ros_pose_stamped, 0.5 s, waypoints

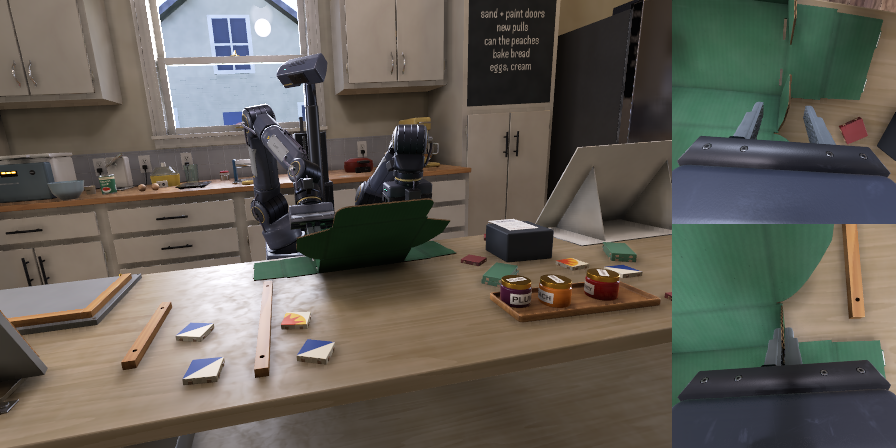R 584 -105 881, 58 0 -82, 0 -100 0, 2. L 584 125 915, -18 0 -98, -1 100 0, 55. Base. Camera 1424 -220 1142, -96 19 -22, 21 98 -6
right_pose: {position: {x: 0.5844, y: -0.1053, z: 0.8814}, orientation: {x: 0.953, y: 0.002, z: 0.303, w: 0.001}}
right_gripper: {position: 0.0021}
left_pose: {position: {x: 0.5841, y: 0.1249, z: 0.9146}, orientation: {x: 0.007, y: -0.996, z: 0.002, w: 0.088}}
left_gripper: {position: 0.0546}
base: {forward: 0.0000, left: 0.0000, turn_left: 0.000}

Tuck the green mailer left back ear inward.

right_pose: {position: {x: 0.5849, y: -0.1054, z: 0.8816}, orientation: {x: 0.952, y: 0.002, z: 0.307, w: 0.000}}
right_gripper: {position: 0.0003}
left_pose: {position: {x: 0.5762, y: 0.1225, z: 0.8651}, orientation: {x: 0.005, y: -0.996, z: 0.001, w: 0.085}}
left_gripper: {position: 0.0015}
base: {forward: 0.0000, left: 0.0001, turn_left: 0.000}
